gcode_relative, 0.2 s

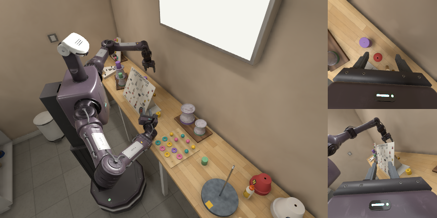R 374 -39 275, 8 100 -3, 90 -9 -42, 33. L 510 600 198, 14 28 -95, 83 -56 -4, 78. Base. Camera 313 -858 1034, 15 72 -68, 97 -24 -4

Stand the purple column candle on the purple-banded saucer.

T2 G91 G1 X-23.1 Y32.4 Z-26.5 A-0.3 B-0.9 C10.6 S77.7
